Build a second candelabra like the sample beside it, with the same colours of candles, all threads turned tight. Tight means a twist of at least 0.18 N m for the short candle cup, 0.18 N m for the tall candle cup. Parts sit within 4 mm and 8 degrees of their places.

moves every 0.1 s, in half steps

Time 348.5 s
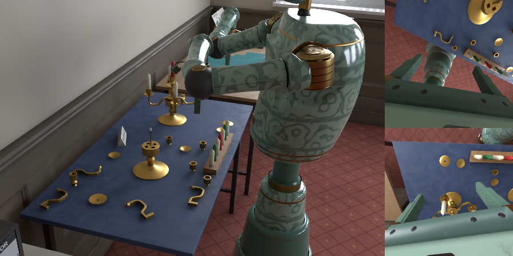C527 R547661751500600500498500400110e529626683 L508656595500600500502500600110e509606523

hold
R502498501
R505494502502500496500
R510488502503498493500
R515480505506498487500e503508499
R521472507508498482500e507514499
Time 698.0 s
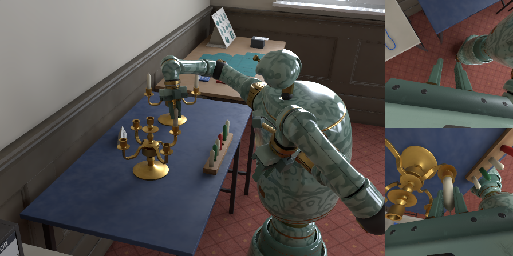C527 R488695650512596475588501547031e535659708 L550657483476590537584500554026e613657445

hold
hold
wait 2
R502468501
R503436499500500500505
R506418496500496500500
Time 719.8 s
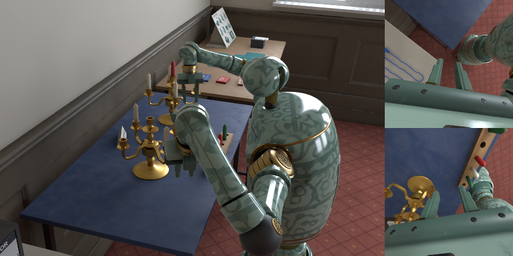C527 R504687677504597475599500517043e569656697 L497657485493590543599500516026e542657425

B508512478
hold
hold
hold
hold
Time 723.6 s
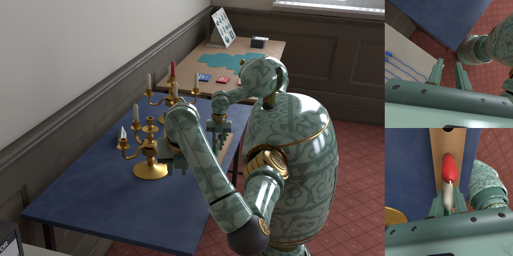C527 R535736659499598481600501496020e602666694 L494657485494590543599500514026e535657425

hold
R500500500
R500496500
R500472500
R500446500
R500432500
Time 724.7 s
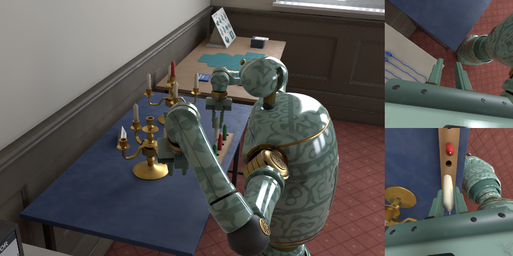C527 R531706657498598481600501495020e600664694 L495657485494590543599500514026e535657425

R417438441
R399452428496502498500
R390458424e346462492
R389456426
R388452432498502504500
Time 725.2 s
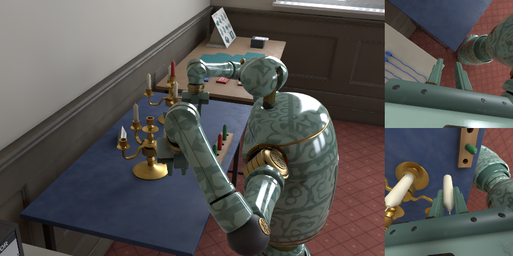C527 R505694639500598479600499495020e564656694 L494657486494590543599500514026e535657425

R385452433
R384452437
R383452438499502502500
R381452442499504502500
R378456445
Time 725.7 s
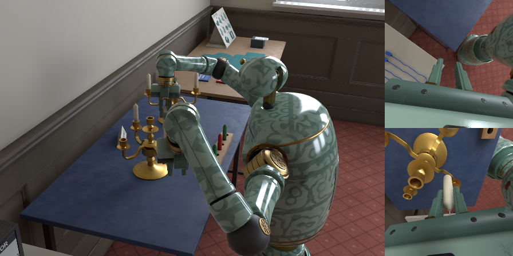C527 R475681624500598478600499493020e534647679 L494657485494590543599500514026e535657425

R374464448501504503500
R372476449
R377498456503504503500
R383516463
R403530472503504503500
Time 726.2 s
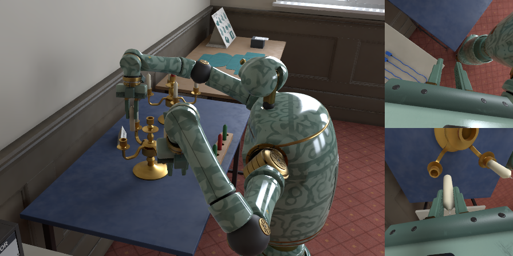C527 R444679612499598479600499491020e512642649 L494657485494590543599500514026e535657425

R426538480
R457530489503502503500
R481514498
hold
hold
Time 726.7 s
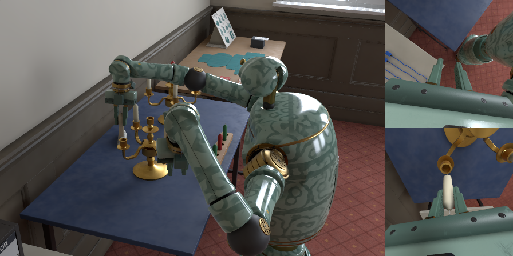C527 R436684610497598480599500490020e507645635 L494657486494590543599500514026e535657425

R501512512
R504524521
R504524521
R504518515
R504512506
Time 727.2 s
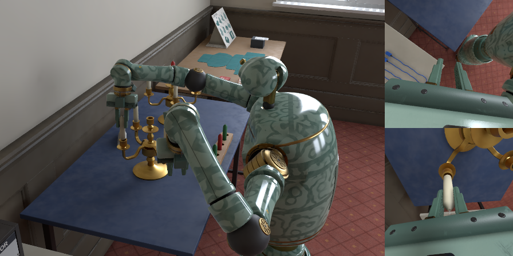C527 R436689614497598480599501489020e507647640 L494657485494590544599500514026e535657425

R501510503
R500508500
R502508501
R502504501
hold
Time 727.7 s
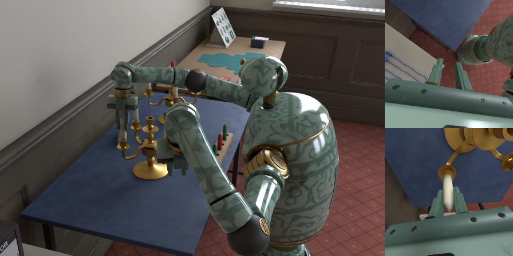C527 R436691614498598480599500489020e507649641 L494657485494590543599500514026e535657425

hold
R500508500
R502518501
R502520501
R502514501
hold
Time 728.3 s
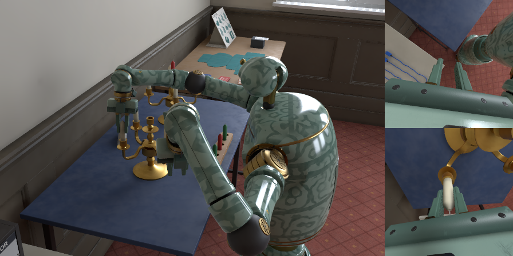C527 R436695614498598480599500490020e507651642 L494657485494590543599500514026e535657425

hold
hold
R502500501500500500518
hold
hold
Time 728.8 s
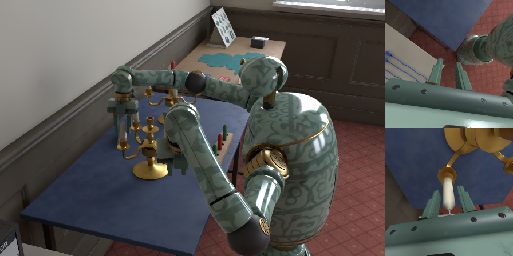C527 R436695614497598480599500489038e507651642 L494657485494590543599500514026e535657425

R500498500
hold
hold
hold
R502466501
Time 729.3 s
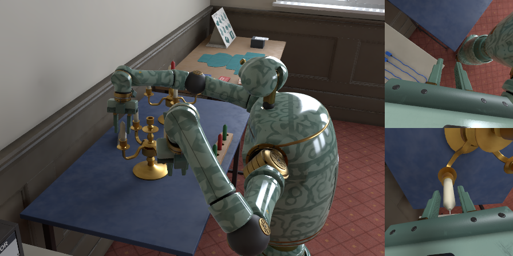C527 R436695614498598480599500489038e507651642 L494657485494590543599500514026e535657425

R502434501500500500505
R510412502
R525412509498498499500
R556418527494494499500
R588428544491490500500
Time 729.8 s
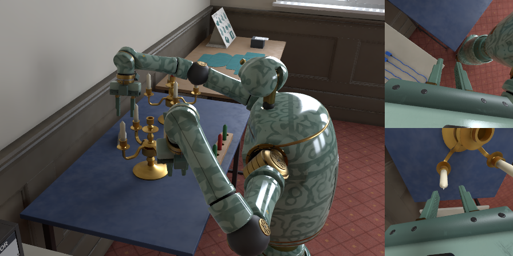C527 R442675616498598478600500491043e511640645 L494657485494590544599500514026e535657425

R611444556491488500500
R621458559492486499500
R622478560495486498500
R623494562495486498500
R624512565496486498500
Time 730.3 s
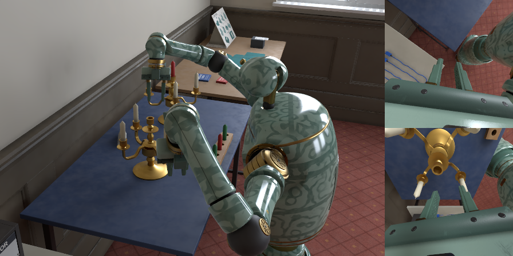C527 R471667631500596473600501503043e533638675 L494657485494590544599500514026e535657425

R622526566499486497500
R616542563499488497500
R614552563501488498500
R610562563503488497500
R606570561503488497500
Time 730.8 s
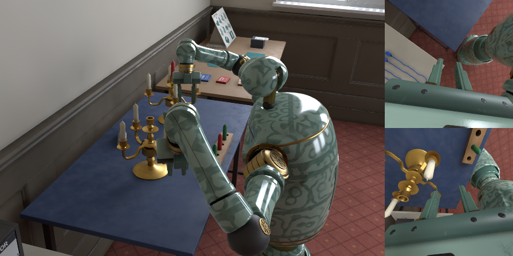C527 R501677648503596473599501513043e560649692 L494657485494590544599500514026e535657425

R600580560503488497500
R596586559504488500500
R591592556506488501500
R585594556508488501500
R579600553509488500500e600544488
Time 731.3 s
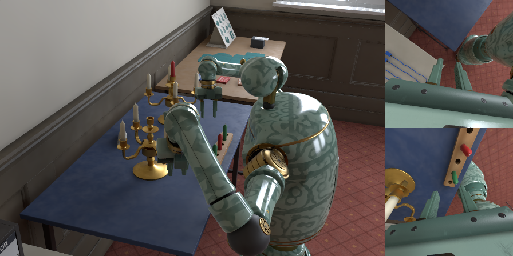C527 R525700662505597478597501524043e590662696 L494657485494590544599500514026e535657425

R572598550509490500500e592538480
R556582541508492501500e571528484
R541562530506494501500e550516485
R521534516e525506494
R506512505e507502499
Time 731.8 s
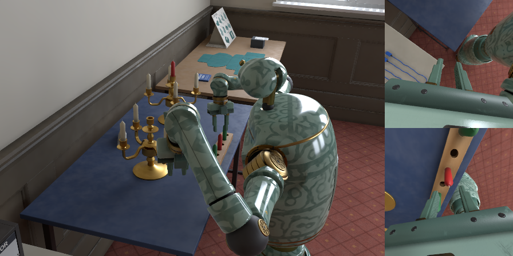C527 R538719672505598483595500530043e606668692 L494657485494590544599500514026e534658425

hold
hold
R502522501501500503500
R504548502
R504562502499500502500
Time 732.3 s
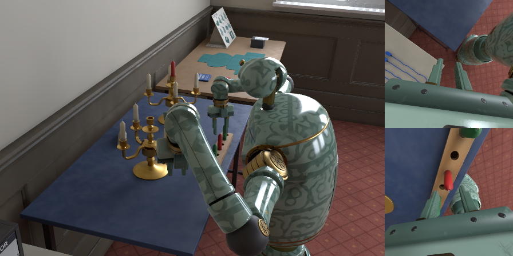C527 R539724672505599484595500530043e607669692 L494657485494590543599500514026e534658425

R502558501
R500546500
R500532500
R500516500
hold
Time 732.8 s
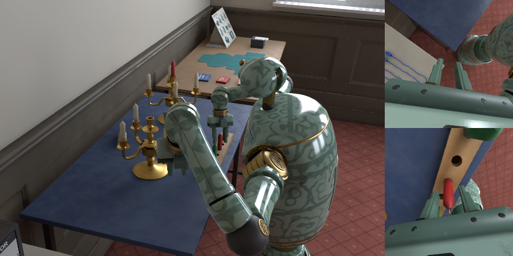C527 R539735672504598483595501530043e606669692 L494657485494590543599500514026e534658425

hold
R502498501500500500470
hold
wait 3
R500500500500500500492
hold
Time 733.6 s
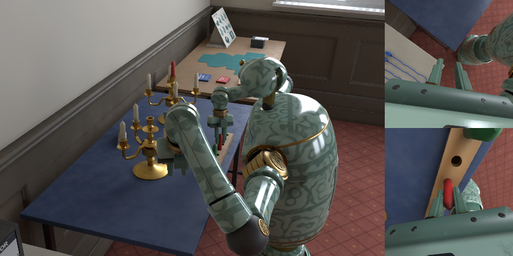C527 R539735672505598483595501530020e607669692 L494657485494590543599500514026e534658425

hold
hold
R500474500e506504496
R500448500e508504497
R501432498e508502497
R501430498
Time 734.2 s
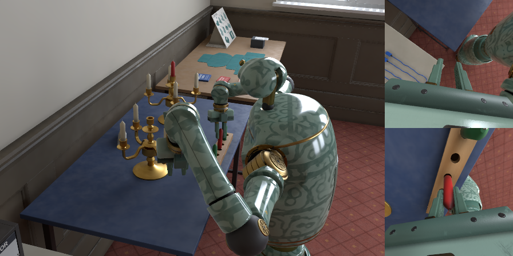C527 R539727672504599483596501530020e608669691 L494657485494590543599500514026e534657425

R500422500
R497414497
R485410484
R466412469
R441428447
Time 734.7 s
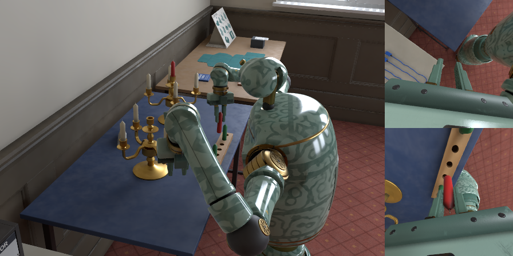C527 R536705669504599484595501530020e602666694 L494657485494590543599500514026e535657425

R418444428
R406450422
R403450423e365450498
R399448426e367448484
R398446430e374448474
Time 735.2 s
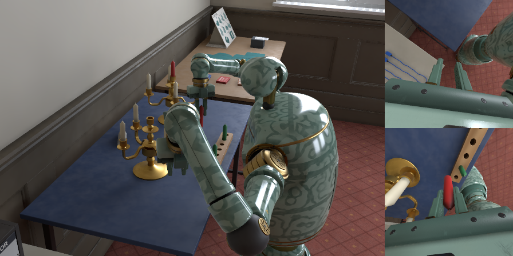C527 R512691651505598483595500530020e569655695 L494657486494590543599500514026e535657425

R395448435
R392446438501500503500
R392446443
R391446444
R389448450499500502500
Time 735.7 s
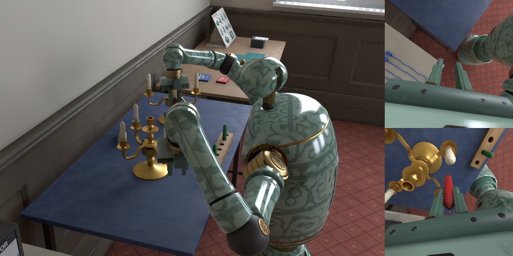C527 R485676635505599484595500530020e540643681 L494657485494590543599500514026e535657425

R390452457
R407462469
R428472479
R461484489
R486494498
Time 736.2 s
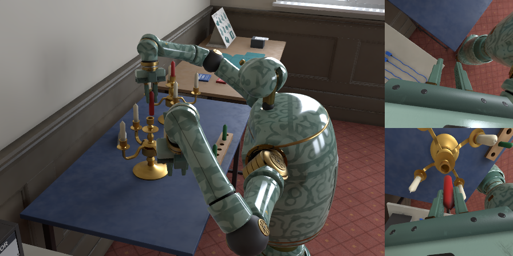C527 R464667628505598483595500531020e524635664 L494657485494590543599500514026e535657425

hold
hold
R498512510
R495524520
R494528524
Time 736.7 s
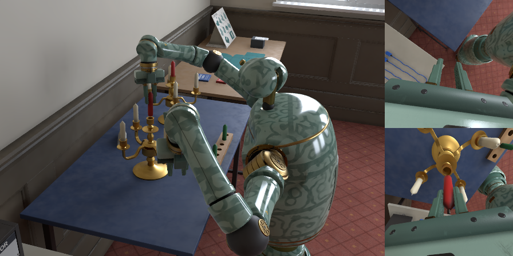C527 R463670630505599483595501530020e524636665 L494657485494590544599500514026e535657425

R496520518
R499514508
R501510503
R502510501
R500508500
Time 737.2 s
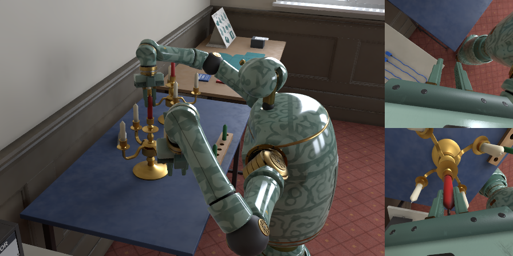C527 R462674632505599483595501530020e525639667 L494657485494590544599500514026e535657425

R500504500
hold
hold
R500510500
R500520500
R500520500
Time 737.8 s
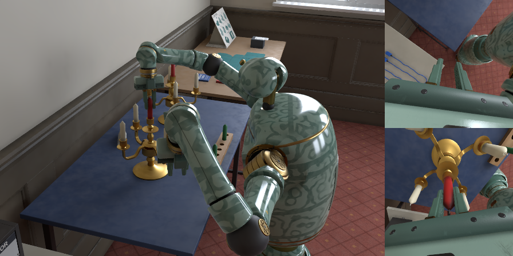C527 R462677632505599483595501530020e524640667 L494657485494590543599500514026e535657425

R500514500
R500508500
hold
hold
R500500500500500500518
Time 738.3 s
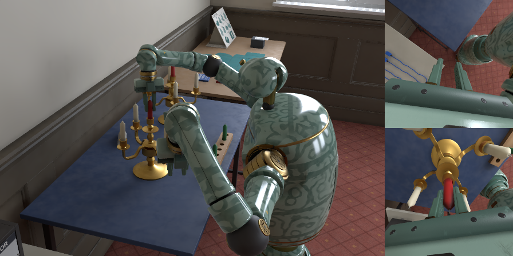C527 R462679632505599483595501530020e524641668 L494657485494590543599500514026e535657425

hold
hold
hold
hold
hold
hold
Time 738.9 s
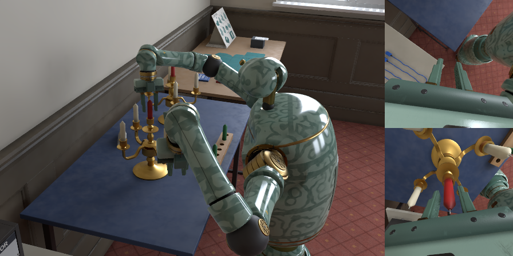C527 R462679632505599483595501530038e524641668 L494657485494590543599500514026e535657425

hold
hold
hold
R503470499
R504440500500500500540
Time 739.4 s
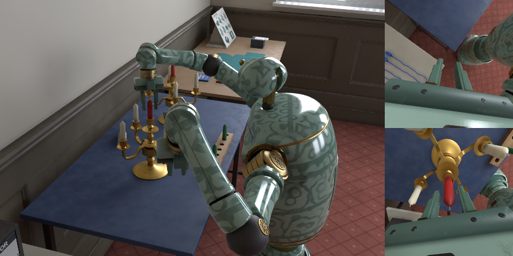C527 R462675632505598483595501530038e524640667 L494657486494590543599500514026e535657425

R510420498500500500540
R523422497500500500531
R561438492
R597456489
R615466488
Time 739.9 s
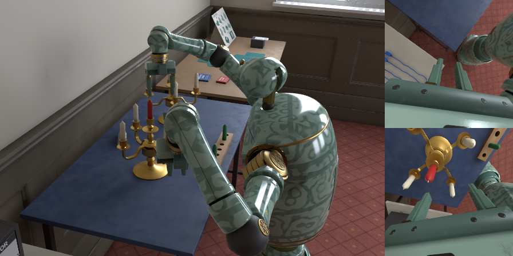C527 R477659630504599483595501530080e532631670 L494657485494590544599500514026e535657425

R615470488
R593476489
R568484491
R537492495
hold
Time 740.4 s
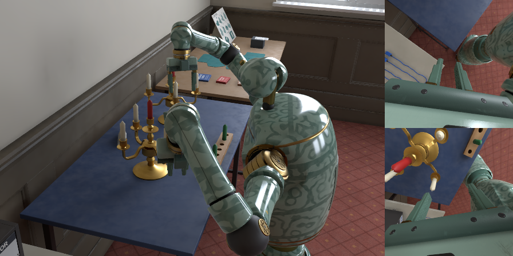C527 R494655628504599483595501530080e543631678 L494657485494590544599500514026e535657425

hold
hold
hold
R502498501
hold
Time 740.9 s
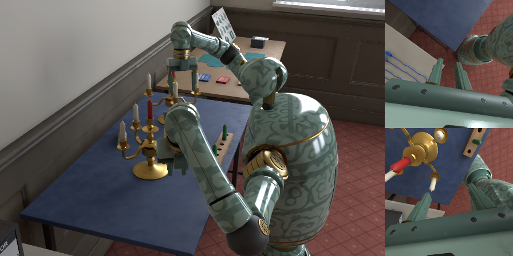C527 R495655628505598483595501531080e543631678 L494657485494590543599500514026e535657425

hold
hold
hold
hold
hold
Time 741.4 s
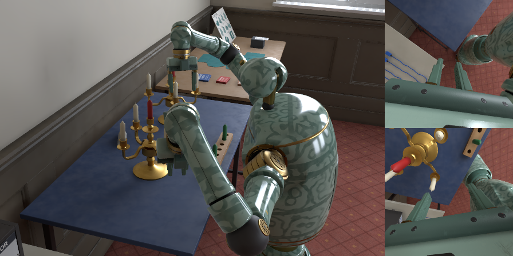C527 R494655628505598483595501530080e543631678 L494657485494590543599500514026e535657425

done
